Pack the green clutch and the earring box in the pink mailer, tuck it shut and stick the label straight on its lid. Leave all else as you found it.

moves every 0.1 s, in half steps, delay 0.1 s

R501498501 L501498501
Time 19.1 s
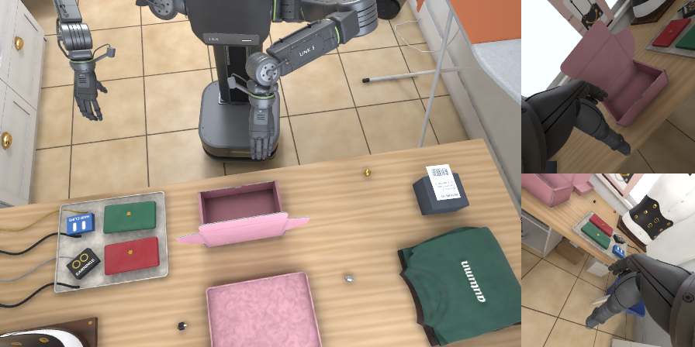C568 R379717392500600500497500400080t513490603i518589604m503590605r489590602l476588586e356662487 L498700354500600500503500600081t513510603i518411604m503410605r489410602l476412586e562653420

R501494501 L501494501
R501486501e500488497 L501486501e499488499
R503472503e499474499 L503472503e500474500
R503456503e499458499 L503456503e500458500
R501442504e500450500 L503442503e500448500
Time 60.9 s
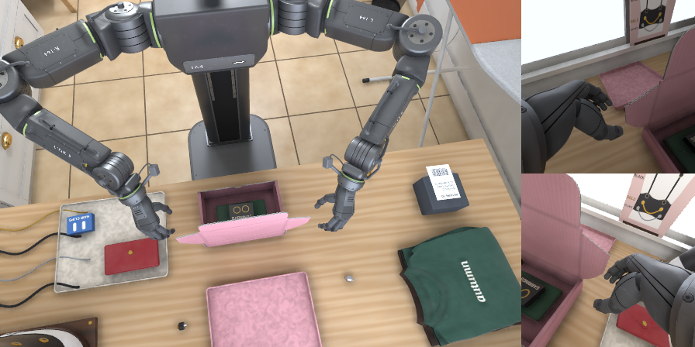C568 R440713298543590507516500401039t513514605i518565605m503566605r489566602l477568592e360649359 L541709302451587491484501599040t513487605i517435606m503435605r489434602l477432592e592648393

R506478431
R511490459
hold
R501498496
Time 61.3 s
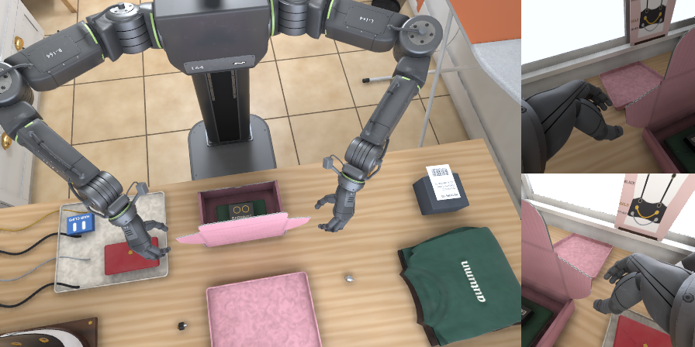C568 R441709286549587507516500401040t513513605i518565605m503566605r489566602l477567592e363647356 L541709302451587491484501599040t513487605i517435606m503435605r489434602l477432592e592648393

hold
hold
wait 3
R501498504
hold
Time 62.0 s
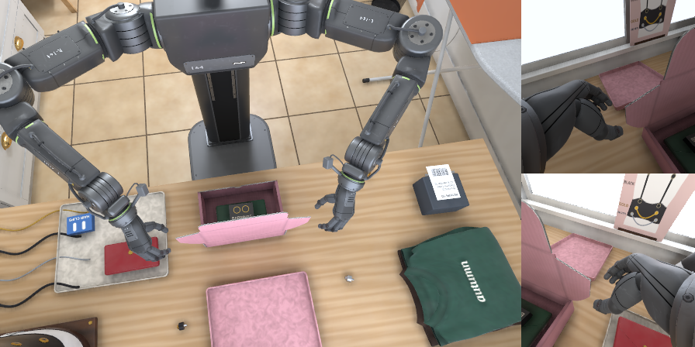C568 R441709286549587507515499401040t513513605i518565605m503566605r489566602l477567592e364647356 L541709302451587491484501599040t513487605i517435606m503435605r489434602l477432592e592648393

hold
hold
R524500508t500506500i500494500m500494500r500494500l500495500 L476498498t500494500i500506500m500506500r500505500l500505500
R546500511t500511500i500488500m500489500r500489500l500489500 L453498495500500497500t500488500i500512500m500511500r500511500l500510500
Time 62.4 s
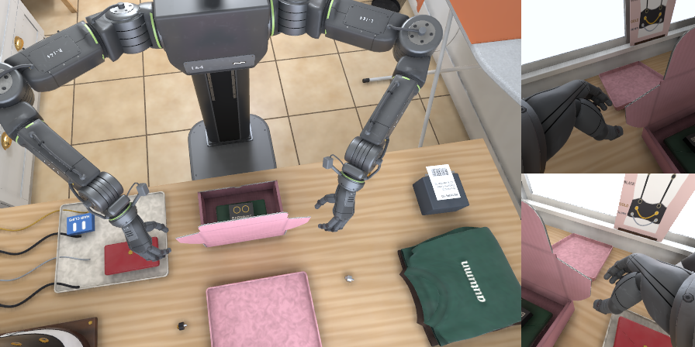C568 R441709286549587507515499401039t513513605i518565605m503566605r489566602l477567592e364647356 L541709302451587491484501599040t513487605i517435606m503435605r489434602l477432592e592648393

R566500514500500503500t500512500i500488500m500488500r500488500l500489500 L432500493t500488500i500513500m500512500r500512500l500511500
R573500513t500512500i500488500m500488500r500488500l500489500e542496463 L427500490500500497500t500488500i500512500m500512500r500512500l500511500e473496449
R578498514499500504500t500505500i500494500m500495500r500495500l500495500 L422498489500500497500t500495498i500503499m500501499r500507500l500508500
R576498516499502504500t500504500i500495500m500495500r500495500l500495500 L424498490500498497500t501485495i500508497m500504498r500505500l500506500
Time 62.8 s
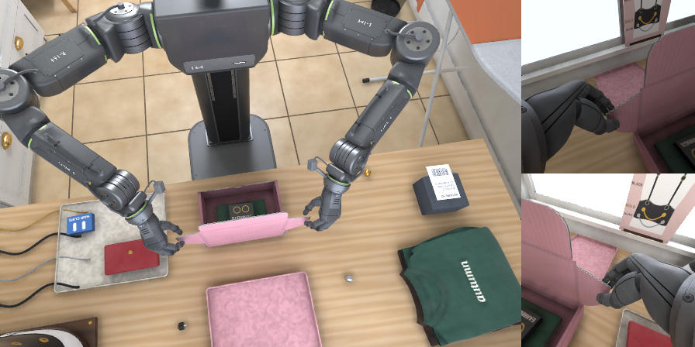C568 R451709288548587507515499401013t513526605i518551606m503552605r489552602l477554592e368647351 L531709301452587491484501599012t513474605i517449606m503449606r489448602l477445592e590648388

R561498517499512504500t500502499i500497499m500499499l500497500 L438500496501486496500t500497500i500502500m500503500
R541498514500526503500t500507497i500495498m500497499 L455500499501472496500t500492498i500506499m500504500
R522498509500540503500t500502500i500499500m500499500 L474498502501460496500t502485494i500509497m500505499r500504500l500504500
R510496507500546503500t500506499i500496499m500498500r500494500l500494500 L487496504499454496500t503476488i499515494m500507497r500502500l500502500
